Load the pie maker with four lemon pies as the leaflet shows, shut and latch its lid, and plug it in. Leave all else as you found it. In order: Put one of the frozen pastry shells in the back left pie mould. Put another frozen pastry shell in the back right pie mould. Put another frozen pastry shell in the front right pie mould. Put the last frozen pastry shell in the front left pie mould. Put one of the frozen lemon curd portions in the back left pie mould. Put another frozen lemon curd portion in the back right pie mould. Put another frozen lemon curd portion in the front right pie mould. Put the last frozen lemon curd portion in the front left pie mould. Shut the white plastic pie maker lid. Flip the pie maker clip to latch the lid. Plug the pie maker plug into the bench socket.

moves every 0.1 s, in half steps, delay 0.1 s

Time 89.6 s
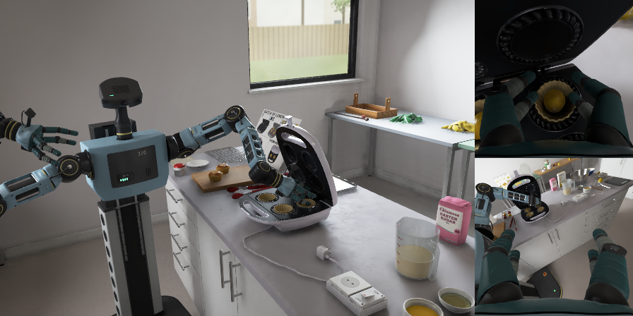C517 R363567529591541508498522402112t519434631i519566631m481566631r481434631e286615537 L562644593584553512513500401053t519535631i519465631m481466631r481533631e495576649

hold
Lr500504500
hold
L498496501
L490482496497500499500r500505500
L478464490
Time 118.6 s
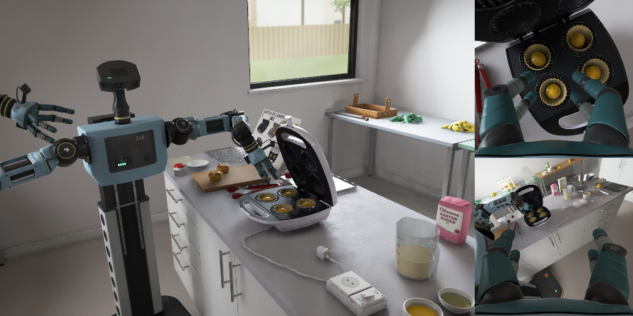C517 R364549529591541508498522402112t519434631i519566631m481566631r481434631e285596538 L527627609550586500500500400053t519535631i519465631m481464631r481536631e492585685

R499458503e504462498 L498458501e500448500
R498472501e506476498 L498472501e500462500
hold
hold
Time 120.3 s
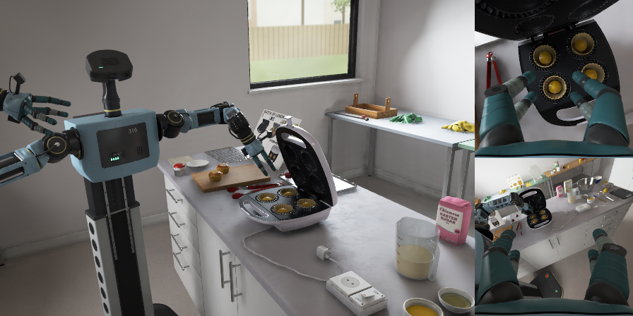C517 R372541510589541519511521403112t519434631i519566631m481566631r481434631e294588509 L524619611550586506513500401053t519535631i519465631m481464631r481536631e479576681

B534459550
B536456554
B539454558
B541452561
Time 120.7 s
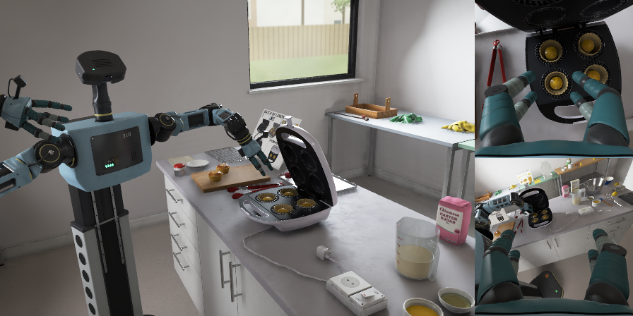C517 R385541489585541532525521406112t519434631i519566631m481566631r481434631e308588476 L520619611548586514527500404053t519535631i519465631m481464631r481536631e465576675

B543449563
B545447566
B547446568
R500500500 B547445569
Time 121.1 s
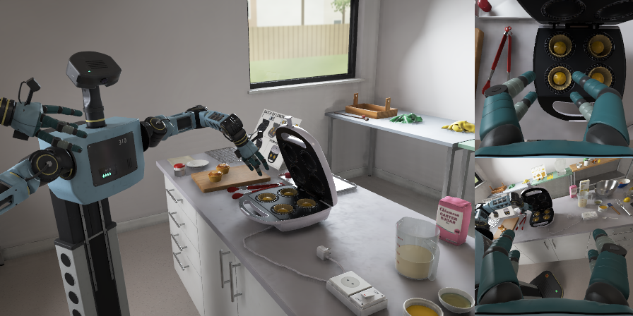C517 R405541466578541548542521412112t519434631i519566631m481566631r481434631e332588439 L515619612545586523545500411053t519535631i519465631m481464631r481536631e450576663

B548444570
B549444571
B549444571
B549443571
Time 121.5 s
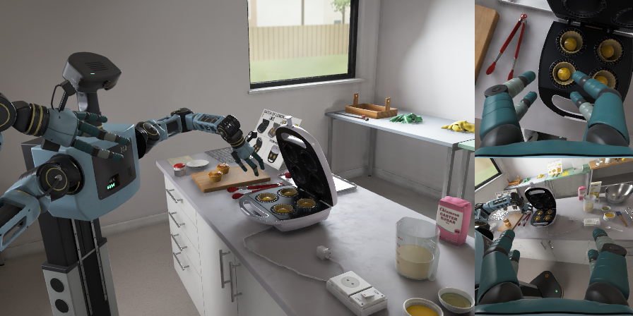C517 R433541445566541563560522423112t519434631i519566631m481566631r481434631e367588404 L509619610539586532563500422053t519535631i519465631m481464631r481536631e435576648

B549444571
B548445570
B546446568
B545447567
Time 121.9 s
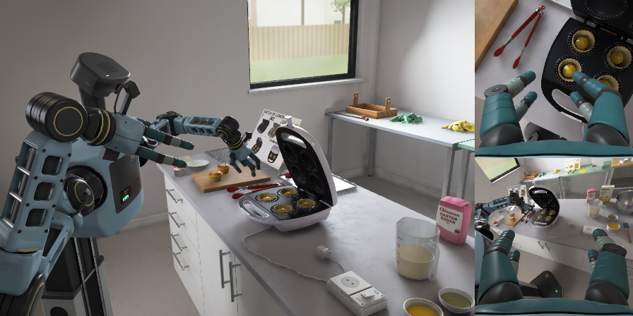C517 R464541430551541576575522437112t519434631i519566631m481566631r481434631e409588376 L504619608532586539578500437053t519535631i519465631m481464631r481536631e423576629

B544448565
B542450562
B540453559
B538455555
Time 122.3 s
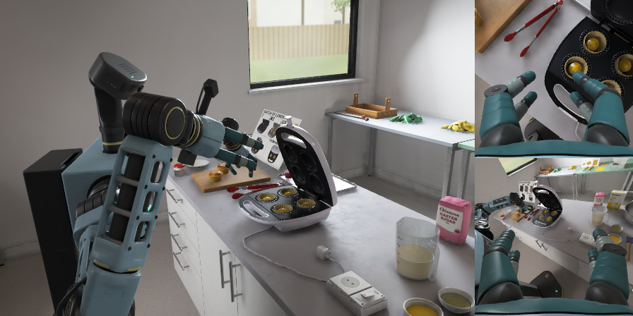C517 R496541423536541584586522453112t519434631i519566631m481566631r481434631e451588359 L500619605523586545589500454053t519535631i519465631m481464631r481536631e417576610

B535458552
B532461548
B529465544
B526468539
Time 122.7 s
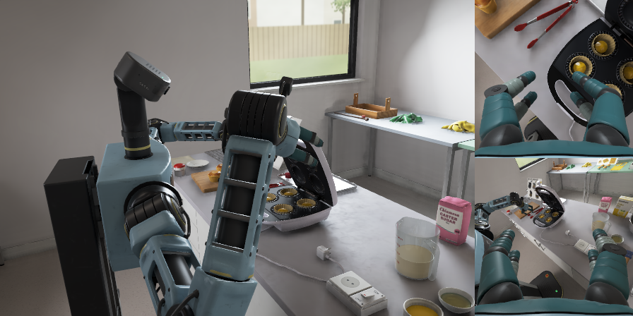C517 R522541422522541589592522467112t519434631i519566631m481566631r481434631e488588352 L497619602516586548595500468053t519535631i519465631m481464631r481536631e414576594

B523471535
B520475530
B516480525
B513484520
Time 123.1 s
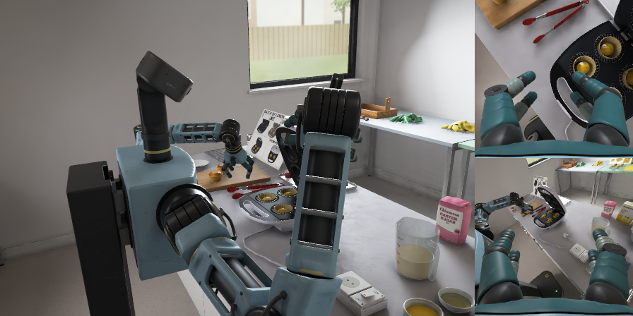C517 R539541423512541590595522477112t519434631i519566631m481566631r481434631e513588350 L496619600511586549598500478053t519535631i519465631m481464631r481536631e413575583

B509488514
B506493509
hold
hold
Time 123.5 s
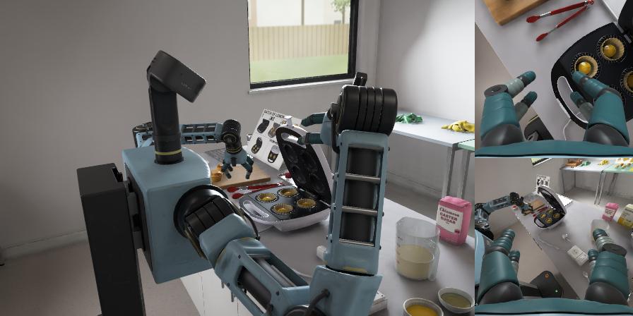C517 R547541425508541591596522482112t519434631i519566631m481566631r481434631e524588350 L495619599508586550599500483053t519535631i519465631m481464631r481536631e414575578

hold
hold
hold
hold
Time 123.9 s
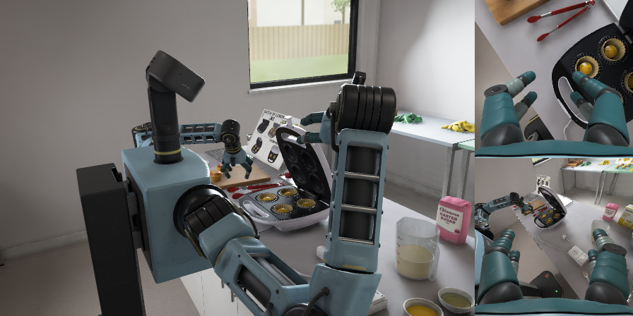C517 R546541425508541591596521482112t519434631i519566631m481566631r481434631e524588350 L494619600508586550599500483053t519535631i519465631m481464631r481536631e414576578

L505486502495498493500
L513470505490494487500
L522448510483490479500
L531432511476486473500
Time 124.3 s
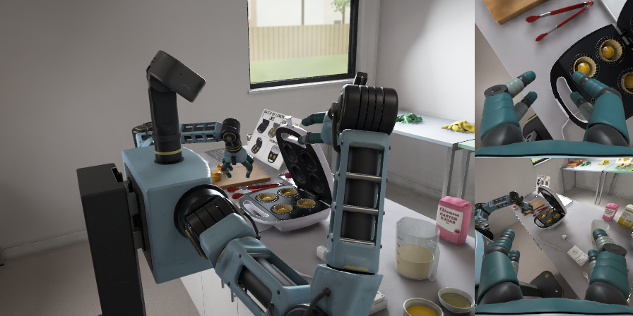C517 R547541425508541591596522482112t519434631i519566631m481566631r481434631e524588350 L496618600510587548599497484053t519535631i519465631m481464631r481536631e414575578

L536422513472484469500
L538418512470484465500
L536416513469484463500
L534416514469484463500
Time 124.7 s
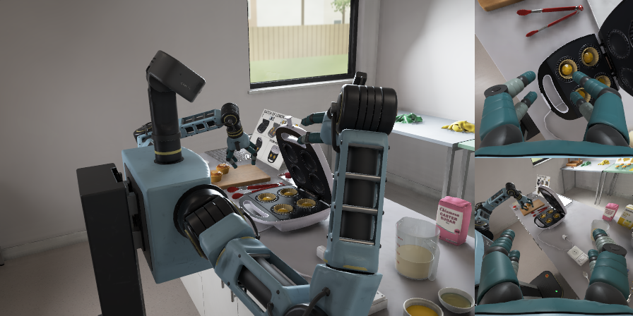C517 R546541425508541591596522482112t519434631i519566631m481566631r481434631e524588350 L501606602521591536598480494053t519535631i519465631m481464631r481536631e416577579

L534416514469484463500
L536418513469482463500
L539420514469482463500
L541422515469482463500
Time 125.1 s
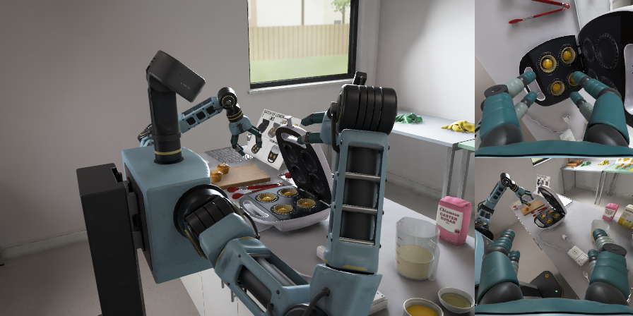C517 R546541425508541591596522482112t519434631i519566631m481566631r481434631e524588350 L508593604536590522592461508053t519535631i519465631m481464631r481536631e421578580

L544424516470484465500
L546426517470484465500
L549430518470484465500
L549436518471484467500
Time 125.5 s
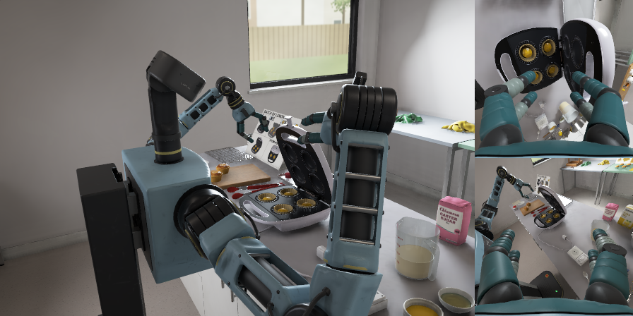C517 R546541425508541591596522482112t519434631i519566631m481566631r481434631e524588350 L515580606552585511581447525053t519535631i519465631m481464631r481535631e429581582

L542448517477486471500
L533458512482488477500
L520474507
hold
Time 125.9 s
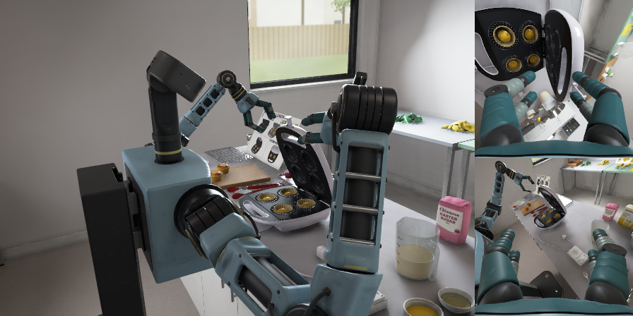C517 R547541425508541591596522482112t519434631i519566631m481566631r481434631e524588350 L523571609565576504569440540053t519535631i519465631m481464631r481535631e437581582

hold
hold
hold
L517494510500502504500
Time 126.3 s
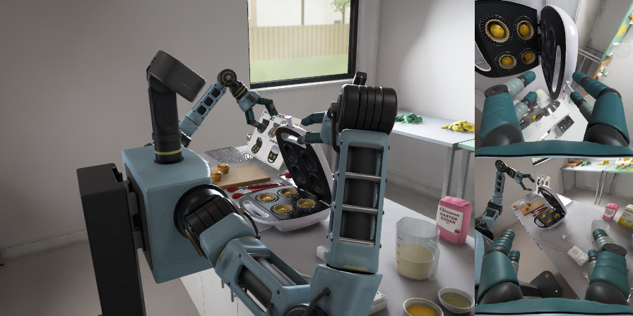C517 R546541425508541591596522482112t519434631i519566631m481566631r481434631e524588350 L525570610567574503567439542053t519535631i519465631m481464631r481535631e438581582

L539488520499504509500
L559486527498504516500
L571490529499504518500
L567506526500504515500
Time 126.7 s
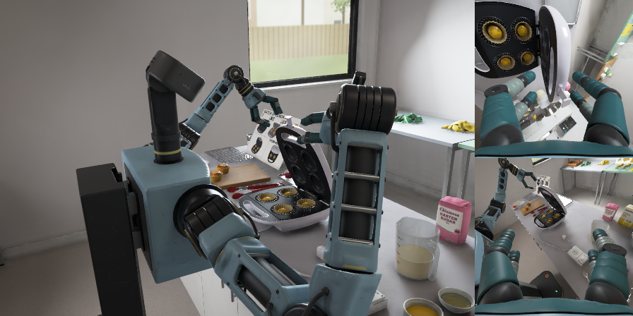C517 R546541425508541591596521482112t519434631i519566631m481566631r481434631e524588350 L531568613563578501571443541053t519535631i519465631m481464631r481535631e447578582

L557522522502502510500
L542538517
L530548515
L517554510
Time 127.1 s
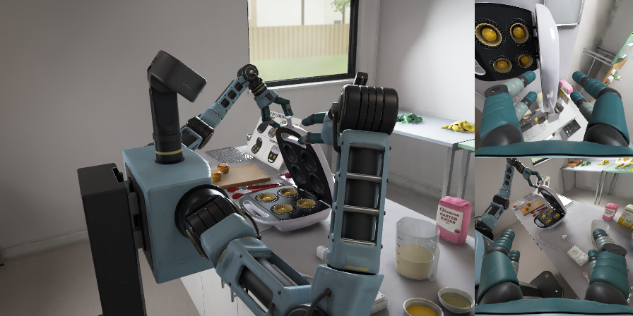C517 R547541425508541591596522482112t519434631i519566631m481566631r481434631e524589350 L540572617558582500575447540053t519535631i519465631m481464631r481535631e460572578

L503552503504500498500
L482544493505502496500
L463534483506504493500
L448530474505506491500
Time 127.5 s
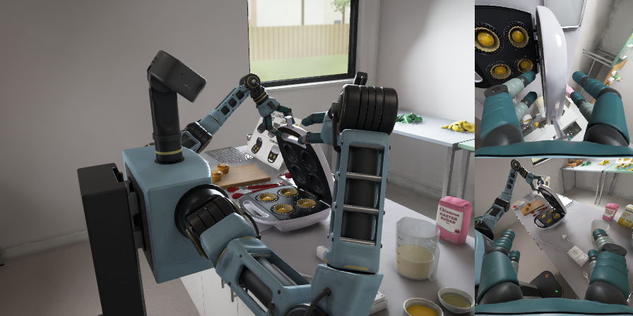C517 R547541425508541591596522482112t519434631i519566631m481566631r481434631e524589350 L541580617559581501574446539053t519535631i519465631m481464631r481535631e458577579

L443528472505506491500
L442530470506506493500
L444532471504504494500
L444538470504506494500
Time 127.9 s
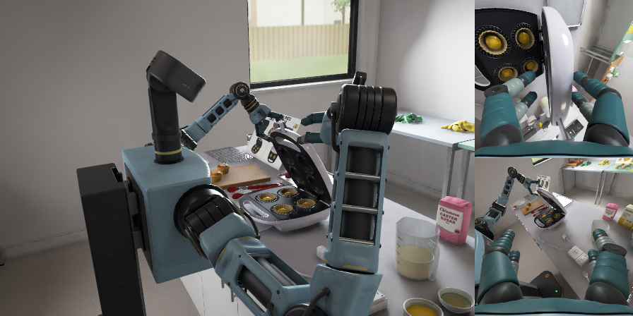C517 R546541425508541591596522482112t519434631i519566631m481566631r481434631e524589350 L532585613563578503572441535054t519535631i519465631m481464631r481536631e443584582

L440542471505506491500
L437550470507506491500
L438554467508506492500
L441560464508508492500
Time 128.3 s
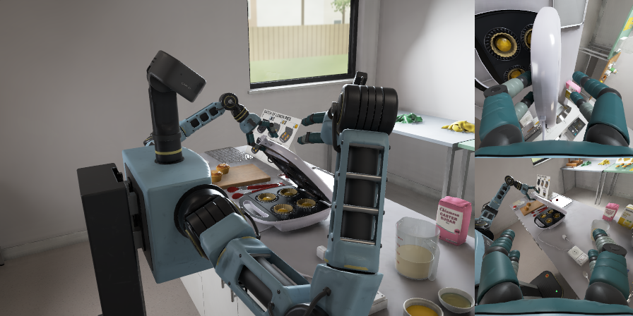C517 R546541425508541591596522482112t519434631i519566631m481566631r481434631e524588350 L523593609566575504570436531055t519535631i519464631m481464631r481535631e424583581

L444564465508508492500m500501500
L446568471507506491500
L449570476507504491500i500502500
L450574480507502491500
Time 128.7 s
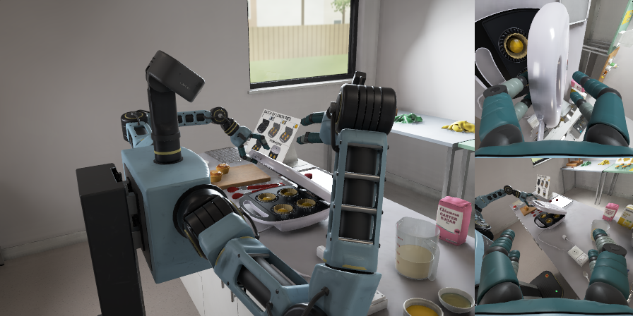C517 R546541425508541591596522482112t519434631i519566631m481566631r481434631e524588350 L515603604570571505568431525055t519535631i519464631m481464631r481535631e407563574

L453576481507502491500
L457578481509504492500
L462580481509504492500i500503500m500502500
L466582482509504492500
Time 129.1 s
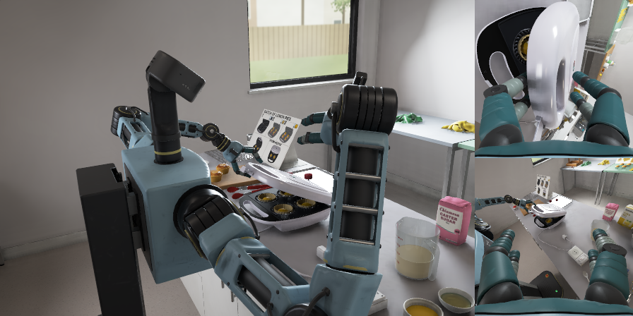C517 R546541425508541591596522482112t519434631i519566631m481566631r481434631e524588350 L508616601574567507565427520055t519535631i519464631m481464631r481535631e400558568

L470584485509504492500
L475580487510504493500
L480574489510504493500
L485564491m500502500
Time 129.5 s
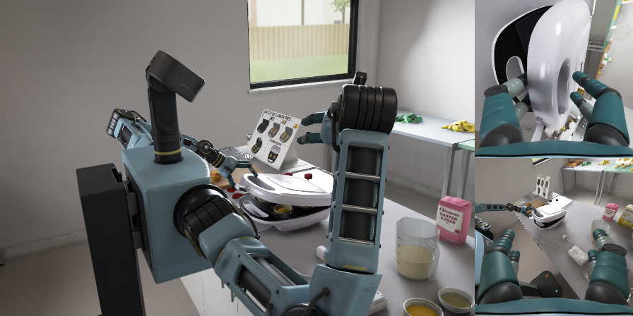C517 R546541425508541591596522482112t519434631i519566631m481566631r481434631e524588350 L504629598577563509561422515054t519535631i519465631m481465631r481535631e398560568

L489554494507502495500
L489546494507502497500
L486538493505502496500i500503500
L478524490
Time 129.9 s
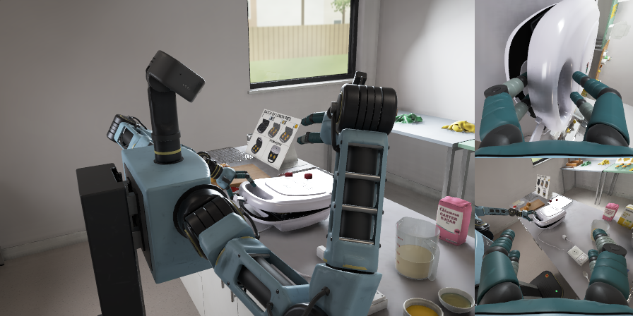C517 R546541425508541591596522482112t519434631i519566631m481566631r481434631e524588350 L502638597579560511559420511054t519535631i519465631m481465631r481535631e397565569

L472512486501502497500
L464502482
L462498481
L462496481502502499500
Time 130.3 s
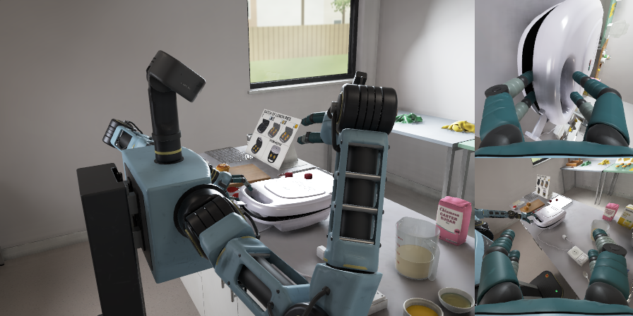C517 R546541426508541591596522482112t519434631i519566631m481566631r481434631e524588350 L498641596580559511558419510054t519535631i519465631m481465631r481535631e394568566

L464496482
L475498487i500501500m500499500
Li500499500m500499500
Li500498500
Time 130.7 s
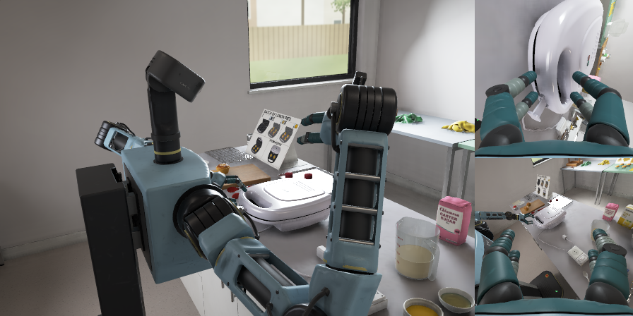C517 R546541425508541591596522482112t519434631i519566631m481566631r481434631e524588350 L493640593580559510558419509052t519535631i519467631m481466631r481535631e389569562

hold
hold
hold
L500484494499504507500
L502470488499506513500
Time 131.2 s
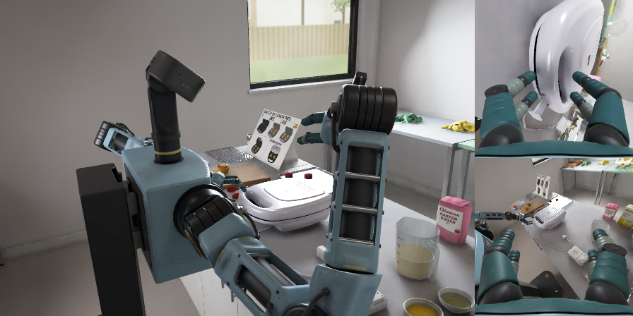C517 R546541425508541591596522482112t519434631i519566631m481566631r481434631e524588350 L493640593580559510558419509054t519535631i519465631m481465631r481535631e388569562

L507454475499510524500
L513448460498512527500e536412502
L521458441499512522500e540418503
L528476427e547424504
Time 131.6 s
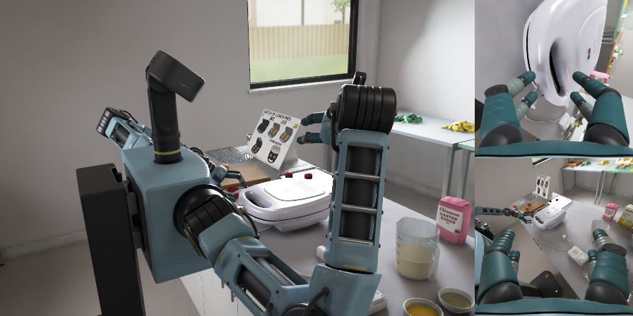C517 R546541425508541591596522482112t519434631i519566631m481566631r481434631e524588350 L494634589573568506568427506054t519535631i519465631m481465631r481535631e392558562

L527494421500504504500e561420507
L526506424501502497500e586412507
L518518440500502494500e581436511
L510530461498502490500e562470517
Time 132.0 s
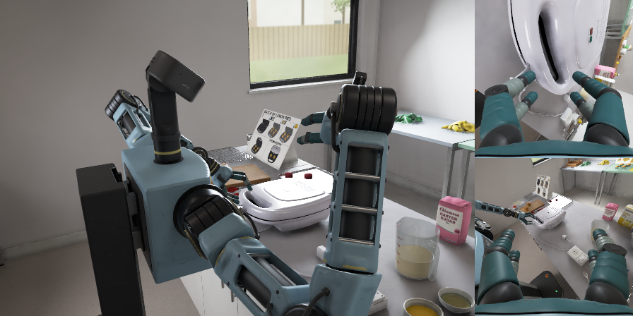C517 R546541425508541591596521482112t519434631i519566631m481566631r481434631e524588350 L498632577571570505570429504054t519535631i519465631m481465631r481535631e402544563

L499534481500502489500e531504522
L492534491499500487500e511520521
L488532497501500487500e500528520
L488532497501500487500
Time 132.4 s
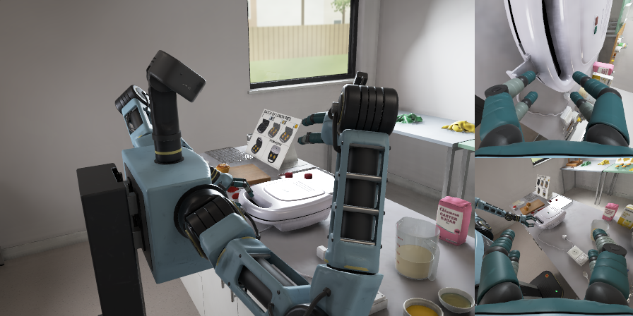C517 R547541425508541591596522482112t519434631i519566631m481566631r481434631e524588350 L499637574575566504566425504054t519535631i519465631m481465631r481535631e410541566

L493532499501500487500
L498532501501500487500
L506530504501500487500i500498500
L510526509501500487500i500497500
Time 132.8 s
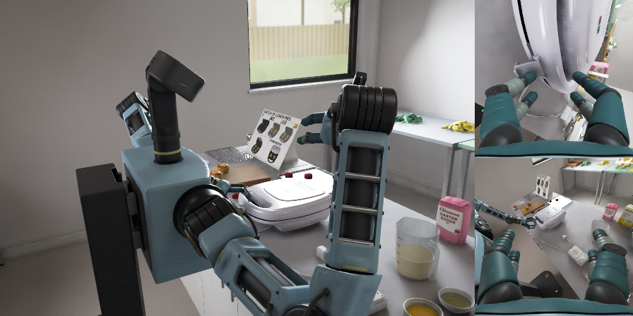C517 R546541425508541591596522482112t519434631i519566631m481566631r481434631e524588350 L498642574580560504560420504052t519535631i519467631m481465631r481535631e409547569

L509518507
hold
hold
Li500501500
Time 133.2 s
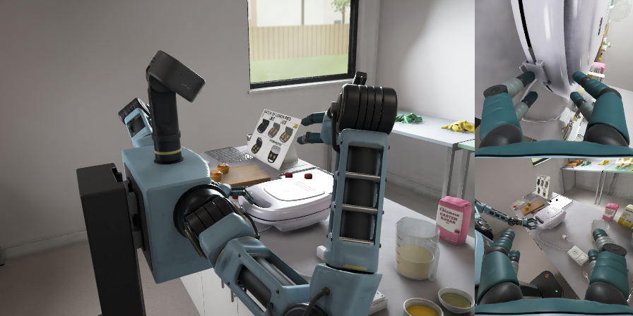C517 R546541425508541591596522482112t519434631i519566631m481566631r481434631e524588350 L500645575583556504556417503055t519535631i519464631m481465631r481535631e409553572

hold
hold
Le493506499
Le481514497
Le474522494
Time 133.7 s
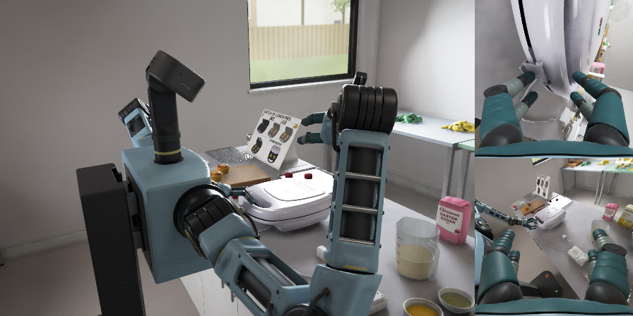C517 R546541425508541591596522482112t519434631i519566631m481566631r481434631e524588350 L500645575583556505556417503054t519535631i519464631m481465631r481535631e409553572

Le469526494
R499504503t500508500i500492500m500492500r500508500 L492496497t500508500i500491500m500491500r500508500e469518489
R511514515t500512500i500488500m500488500r500512500 L480486493499500503500t500514500i500484500m500486500r500514500e473494481
R525532533t500511500i500489500m500489500r500511500 L472472496499500509500i500487500e472470470
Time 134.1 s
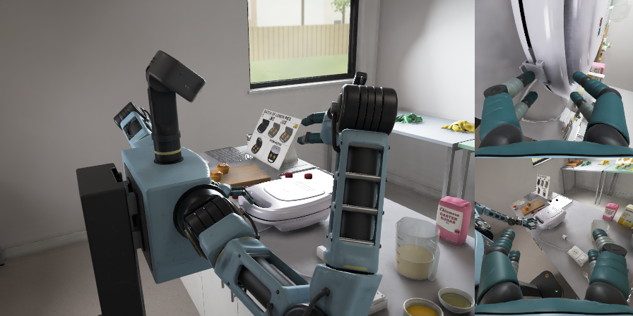C517 R546541425508541591596522482112t519436631i519564631m481564631r481436631e524588350 L500645575583556505556417503057t519537631i519463631m481464631r481537631e404556571

R541552552501502497500t500511499i500490499m500490499r500511499 L485446517499500522500e465466463
R555568568t500511500i500489500m500489500r500511500 L506424539500502535500i500498500e459486465
R562578580500502496500t500511500i500489500m500489500r500511500 L524408553499502544500e473504481
R566584585500504496500t500512500i500488500m500488500r500512500 L534406555504506546500
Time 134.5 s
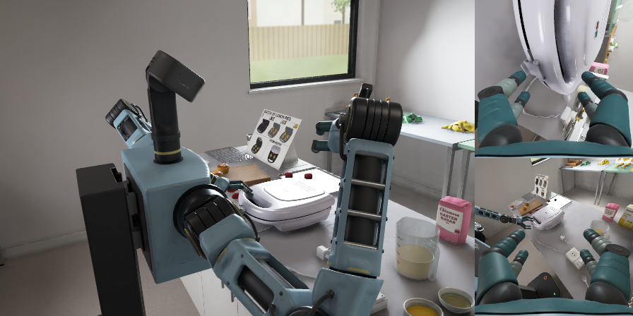C517 R552548433508541591596521482082t519452631i519550631m481550631r481450631e525591351 L497638577577564504564423504082t519549631i519451631m481452631r481549631e399552565

R566588589t500511500i500489500m500489500r500511500 L541416546512512545500
R562590591500506496500t500505500i500491500m500491500r500504500 L547430528519518540500
R556592591500508496500t500503500i500495500m500495500r500505500 L550448509526524535500
R550596592498512496500t500502500 L550464496528528530500
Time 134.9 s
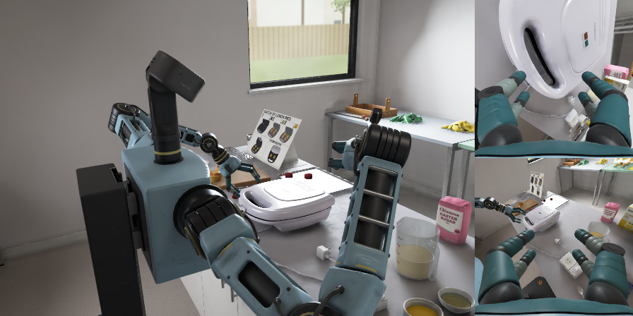C517 R563562447510541591596520480057t519464631i519537631m481537631r481462631e525591351 L504625584559581503581442496082t519549631i519451631m481451631r481549631e400556568

R544598590498516496500t500509499i500490499m500490499r500512499 L551476487530532524500
R538600590496518495500t500501500i500498500m500498500r500502500 L549484483530534520500
R530602592496520495500 L549488482531534517500
R521602595494522496500i500503500m500503500r500497500 L548490480533536516500
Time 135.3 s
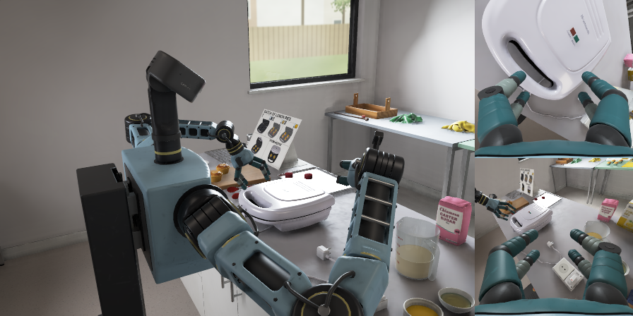C517 R572578462517542589595518473045t519470631i519531631m481531631r481469631e528588353 L512621583546588508586457473082t519549631i519451631m481451631r481549631e410568576

R509604598492526497500 L549492477533536516500
R500604598492530497500 L548492475534536518500e600602510
R490604595492534497500e535584594 L548492471534536518500e604570504
R481602595492538497500 L550492470534536518500
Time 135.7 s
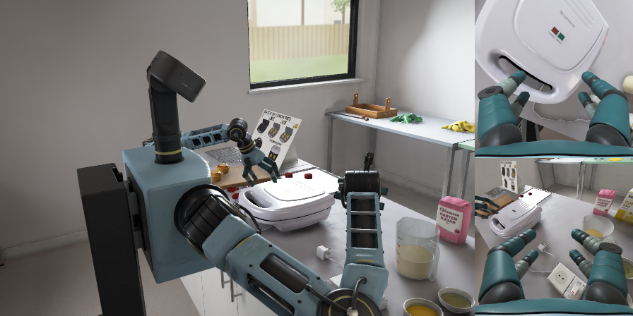C517 R575595477529546584591515461051t519466631i519534631m481534631r481466631e536598364 L520620580540590515582472450082t519549631i519451631m481451631r481549631e424589580

R474602593490540498500 L548492471531536517500
R468596589490542498500 L544492475529532516500
R467580575490538498500 L533494480522524510500
R465564560492532497500e502544592 L522494486514516507500
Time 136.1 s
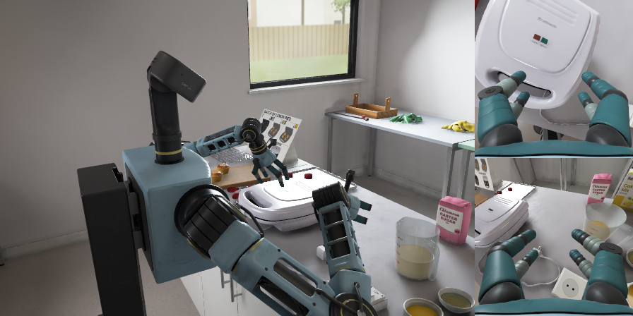C517 R573613492545550574581512443051t519466631i519534631m481534631r481466631e540613381 L528619576534591524572491431082t519549631i519451631m481451631r481549631e439595580

R462552553495526498500e540468568 L513496490510512504500
R463552551493524499500e582382561 L509496492508508503500
R466560547491528499500e594334584
R472570542489534500500e569356612
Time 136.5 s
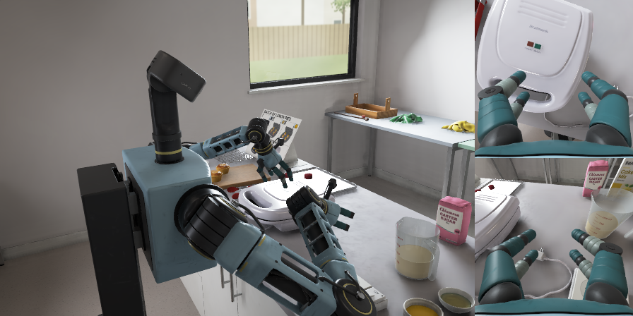C517 R567622503556552564571509430051t519466631i519534631m481534631r481466631e545612394 L531618575533590528566499425082t519549631i519451631m481451631r481549631e444596579

R471574545488538498500e531412639
R462578555487540499500e498464655
R454572556488538498500e478490653
R458560550489532500500e469494632
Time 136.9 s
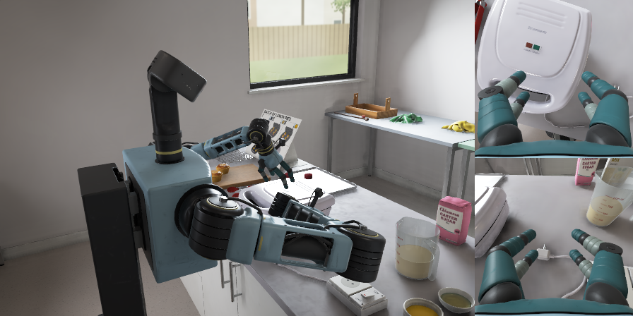C517 R562635511568555548556504417051t519466631i519534631m481534631r481466631e553594414 L532618574533590528565500424082t519549631i519451631m481451631r481549631e445596579

R467542536494522500500e472494594
hold
R491510504
hold
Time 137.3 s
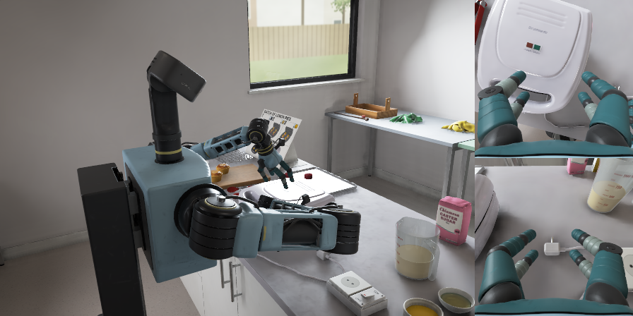C517 R557643518574557535543500410051t519466631i519534631m481534631r481466631e549594431 L531618575533590528565500424082t519549631i519451631m481451631r481549631e445596579

hold
hold
hold
hold
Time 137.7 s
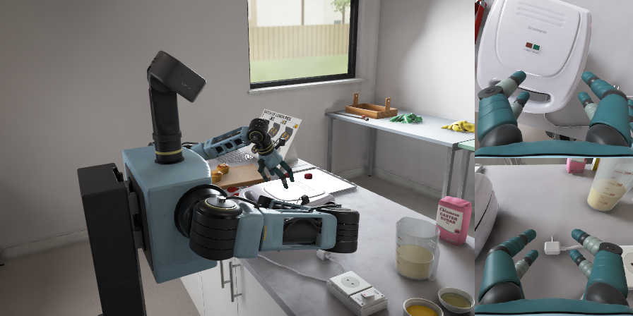C517 R557644518574557535543500409051t519466631i519534631m481534631r481466631e548594432 L532618574533590528565500424082t519549631i519451631m481451631r481549631e445596579

R498498496
hold
hold
R504516500e496498510
R510536504e494492518
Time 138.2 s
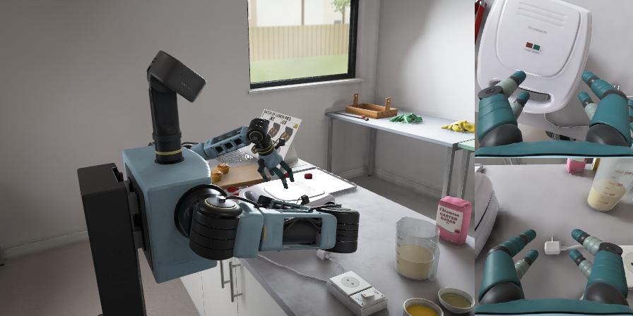C517 R557644518574557535543500410051t519466631i519534631m481534631r481466631e548594432 L532618574533590528565499424082t519549631i519451631m481451631r481549631e445596579

R514552507e491488525
R515558509500500500500e490488528
R511554506e490486528
R508548503e489490526
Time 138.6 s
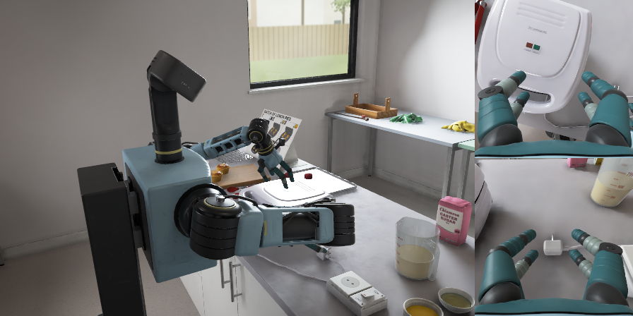C517 R559652520575557535542500409051t519466631i519534631m481534631r481466631e547592435 L532618574533590528565500424082t519549631i519451631m481451631r481549631e445596579

R506542500e490494522
R506536500e491496519
R506530500e492496517
R509522501e492498517
